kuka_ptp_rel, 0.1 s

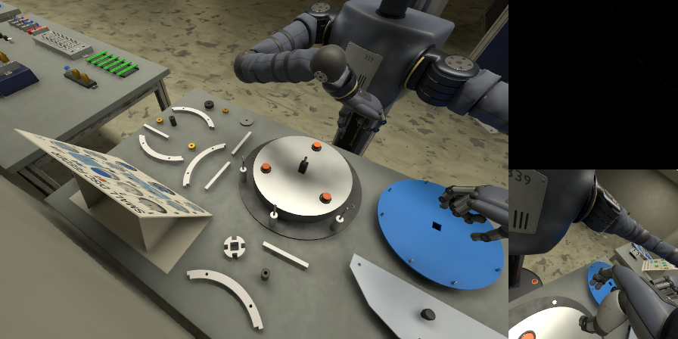R joints 80 0 -65 98 111 -82 -37, 295 150 207, -9 7 -99, -71 69 11, 58, tips 15 10 124, 23 83 125, 7 83 125, -10 40 66, -21 39 59. L joints 84 89 -69 90 136 -111 -91, 343 454 208, -3 -11 -99, 28 95 -12, 58, tips 15 -10 124, 23 -83 125, 6 -83 125, -10 -40 66, -21 -39 60. Torso joints 603. Base. Camera 812 346 641, -38 -47 -80, -79 61 1

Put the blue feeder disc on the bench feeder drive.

R: PTP_REL {A1 2.63, A2 -1.46, A3 -3.09, A4 -2.28, A5 1.45, A6 4.74, A7 0.39}
R: GRIP(57.6)
L: PTP_REL {A1 -0.26, A2 2.94, A3 -0.34, A4 -0.82, A5 0.83, A6 -0.96, A7 -1.29}
L: GRIP(57.7)
